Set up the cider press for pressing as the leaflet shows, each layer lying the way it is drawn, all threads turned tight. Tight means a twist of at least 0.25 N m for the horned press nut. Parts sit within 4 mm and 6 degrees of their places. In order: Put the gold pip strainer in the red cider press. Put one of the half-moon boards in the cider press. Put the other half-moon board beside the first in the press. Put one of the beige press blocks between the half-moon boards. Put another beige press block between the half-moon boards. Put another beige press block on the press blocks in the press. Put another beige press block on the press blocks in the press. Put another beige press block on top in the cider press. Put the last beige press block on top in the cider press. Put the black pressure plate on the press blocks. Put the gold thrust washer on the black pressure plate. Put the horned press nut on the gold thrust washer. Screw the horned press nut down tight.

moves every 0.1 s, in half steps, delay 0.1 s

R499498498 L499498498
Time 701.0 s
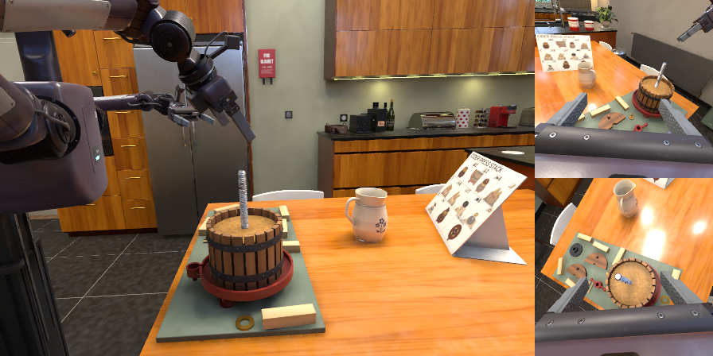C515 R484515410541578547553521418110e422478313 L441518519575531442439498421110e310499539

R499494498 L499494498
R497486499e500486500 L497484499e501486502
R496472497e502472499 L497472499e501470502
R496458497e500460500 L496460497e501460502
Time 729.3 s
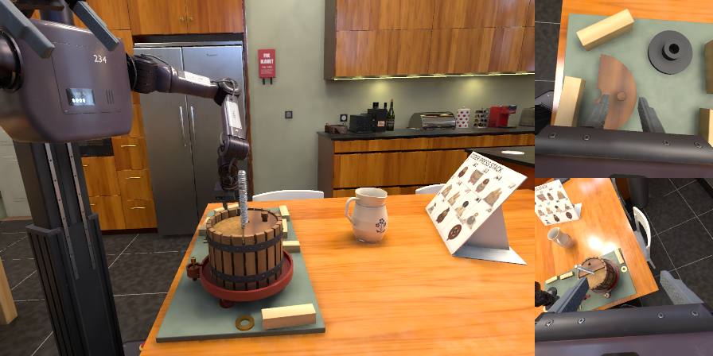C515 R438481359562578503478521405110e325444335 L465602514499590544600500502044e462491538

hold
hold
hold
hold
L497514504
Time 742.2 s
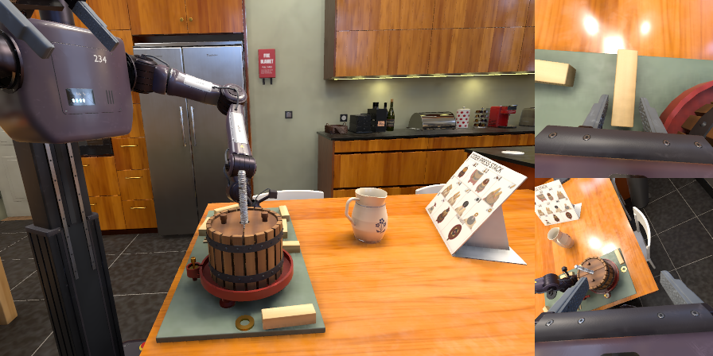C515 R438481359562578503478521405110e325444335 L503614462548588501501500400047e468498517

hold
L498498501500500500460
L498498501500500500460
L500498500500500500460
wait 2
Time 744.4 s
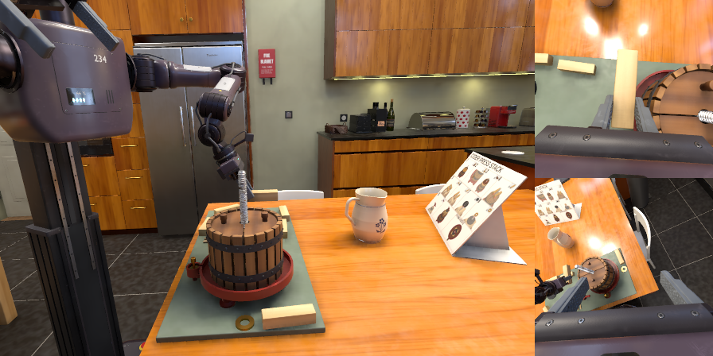C515 R438481360562578503478521405110e325444335 L486568458548588500502500400031e469479525

L465484401500498500500e518442349
L470488407500498500500e500446365
L480494431500498500500e490460399
L489496456e487472432
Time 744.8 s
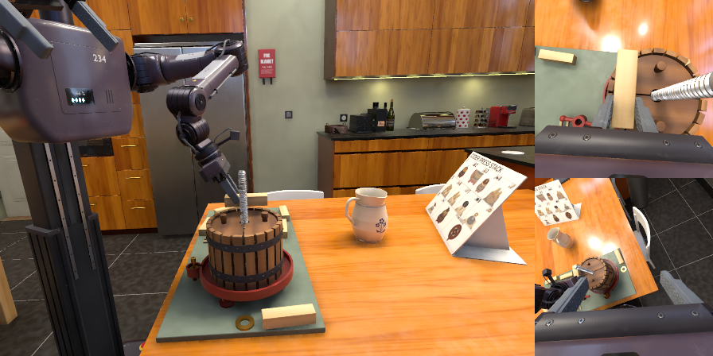C515 R438481359562578504478521405110e325444335 L478565437548588502503500400031e473467494

L494496480e492484468
Le497494490
hold
L498500501
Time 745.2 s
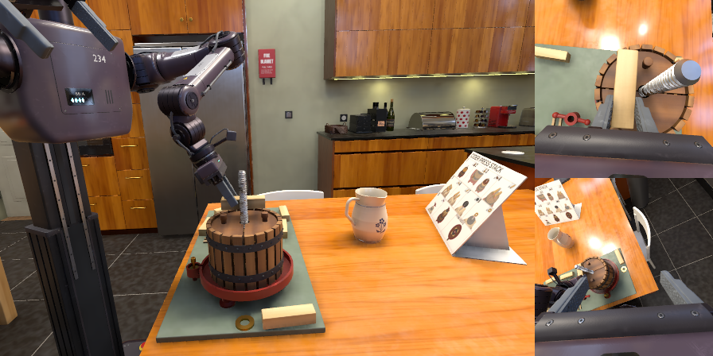C515 R438481359562578503478521405110e325444335 L478565433548588502504500400031e471462485

L497502499
L502512495
L504524491
L504528495
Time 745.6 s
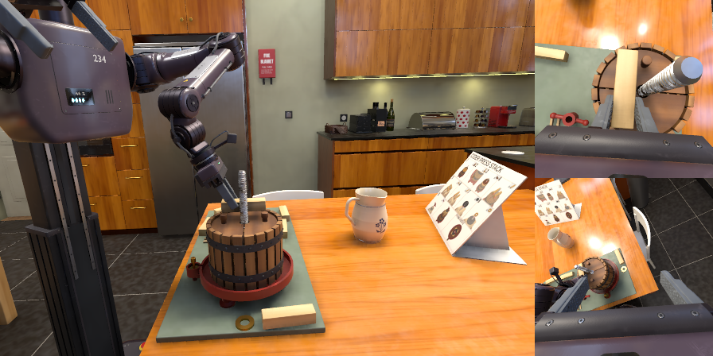C515 R438481359562578504478521405110e325444335 L478567431548588502504500400031e471463484

L501526502500498500510
L499514503500500500509
hold
L497502504498500501500
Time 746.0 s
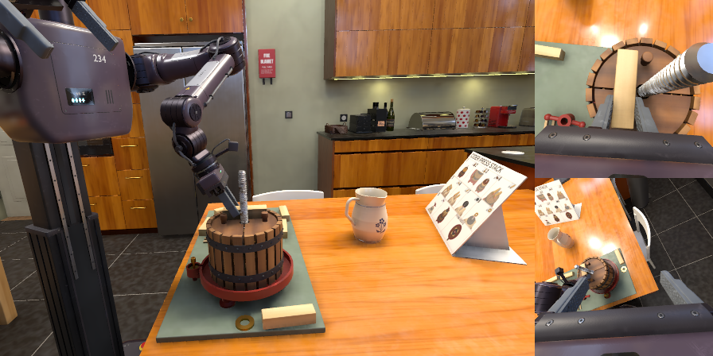C515 R438481359562578503478521405110e325444335 L478571431548588502504501400031e471467482

hold
hold
hold
hold
L492476502
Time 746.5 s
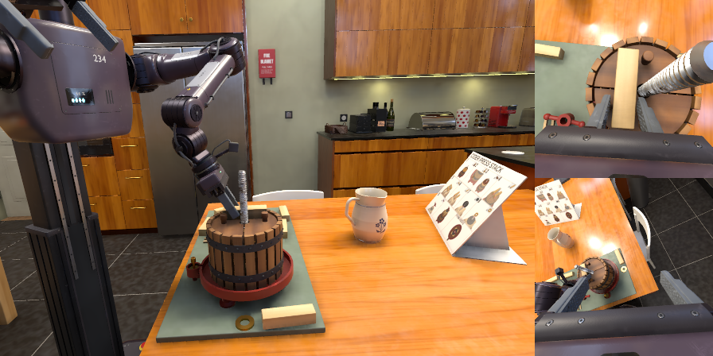C515 R438481359562578504478521405110e325444335 L478572431548588502504500400040e471467483

L483452507500500500514e492460493
L472444528500496500500e487428500
L463448555500492500500e482422509
L463474580500488500500e489446522
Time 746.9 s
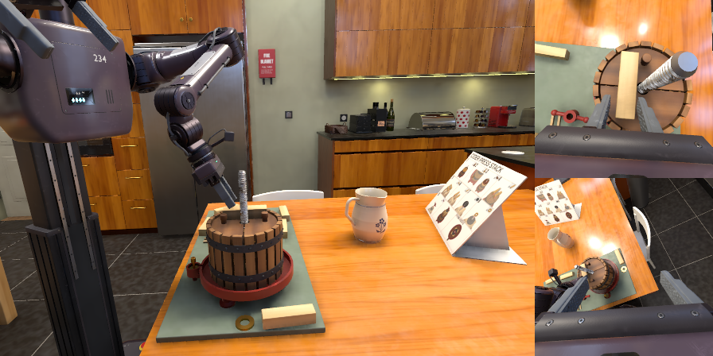C515 R438481359562578504478521405110e325444335 L475564433548588502505500400040e470458483

L468504595501486502500e501484533
L474524601501484502500e510508540
L476534601499482503500e510518542
L474538597499482503500e511528544
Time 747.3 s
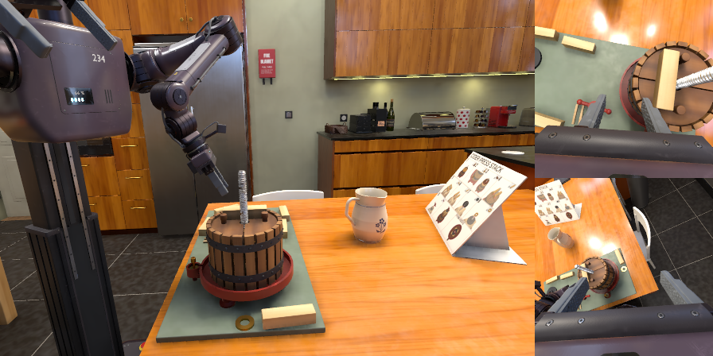C515 R438481359562578504479521405110e325444335 L468563452547588507515500401054e469452490

L473538595501484502500e513538552
L473538595500486500500
L476538596500486500500
L477540595501486502500e500552588
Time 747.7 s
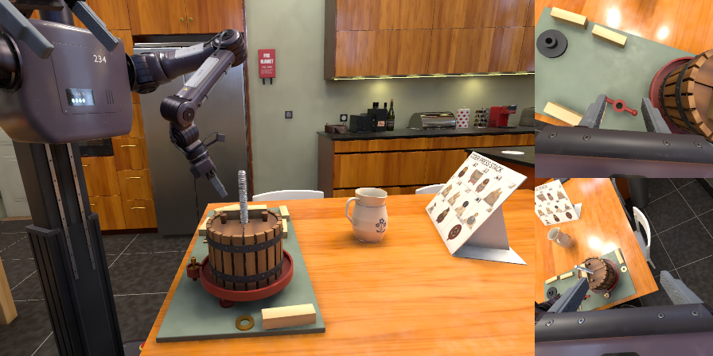C515 R438481359562578504478521405110e325444335 L463571473545589512527499404054e472459501

L476542593499488503500e489570627
L476542596498488501500e465566653
L476538593500488500500e437552657
L481530575500492500500e417534644
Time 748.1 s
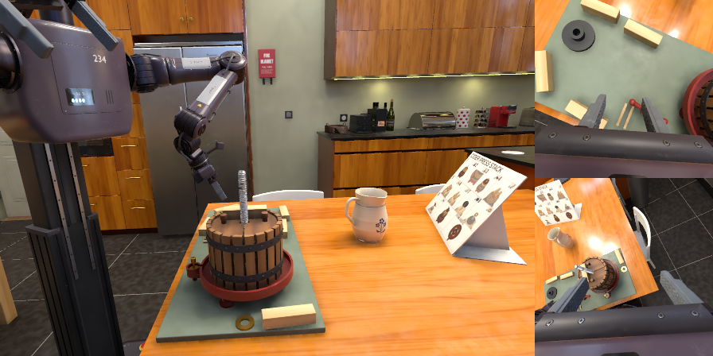C515 R438481359562578504479522405110e325444335 L458581494542589516537500407054e469472527

L484524556500494500500e404526628
L485522544498494501500e381524623
L487520545498494501500e361514610
L487520545498496501500e358508587
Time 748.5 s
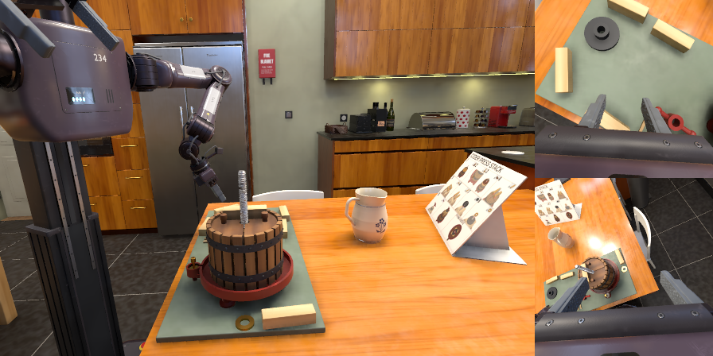C515 R438481360562578504479521405110e325444335 L455587508540589519543500410054e448479557

L487520549499496498500e386496554
L488520551499496498500e431484531
L487526558499494498500e459480517
L484534574497492499500e476478510
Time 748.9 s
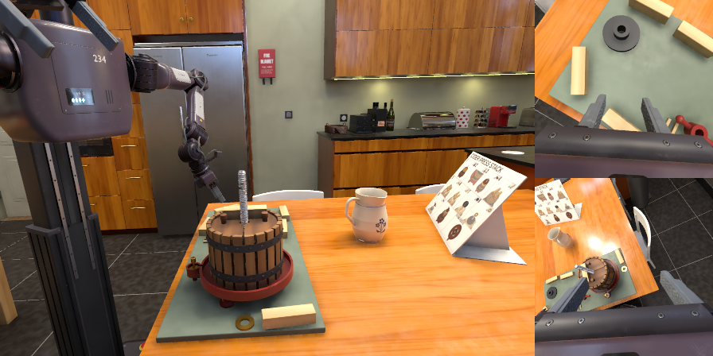C515 R438481360562578503479521405110e325444335 L452592520539589521547500411054e424478571

Re502496499 L481538584498492501500e492476502
L477538586500492500500e505480497
L479534572500494500500e511490494
L486522552500496500500e511494494
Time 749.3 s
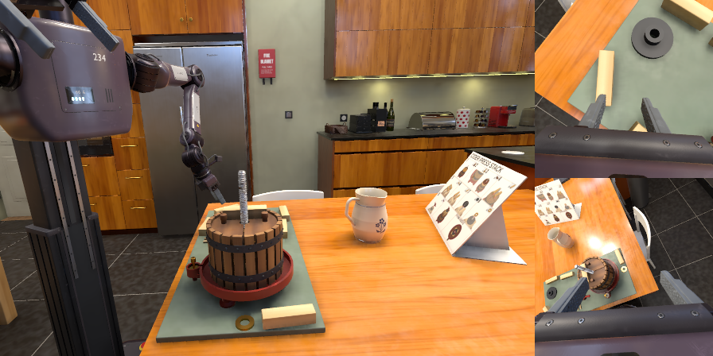C515 R438481359562578504478521405110e325443335 L449600538538590523552500415054e421474572

L491512530500496500500e510496497
hold
L497500499
hold
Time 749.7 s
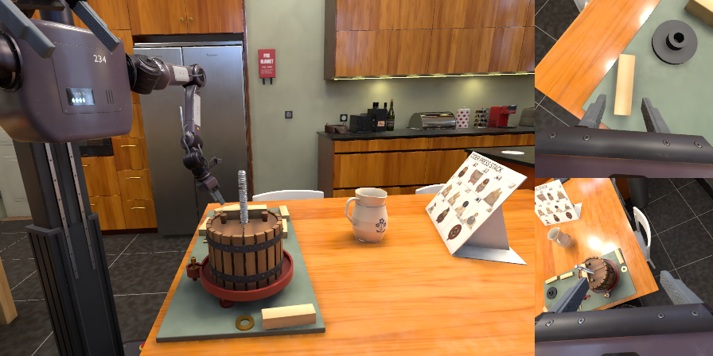C515 R438481360562578503478521405110e325444335 L447603545537590524555500416054e423473571

hold
hold
hold
L497500499
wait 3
L501516502
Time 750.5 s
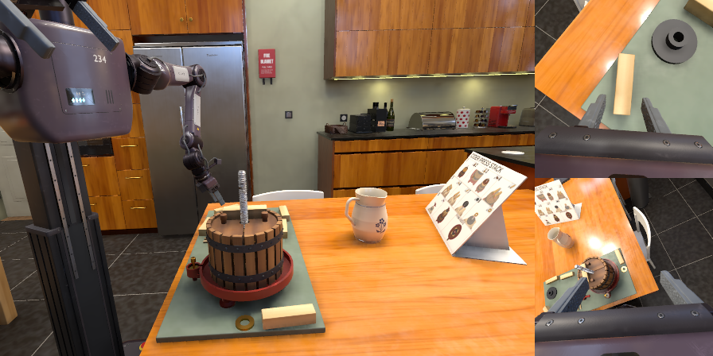C515 R438481359562578503478521405110e325444335 L447604545537590524555500416054e423473571

L505536504498500501500
L506542503
L505538504
L502530504
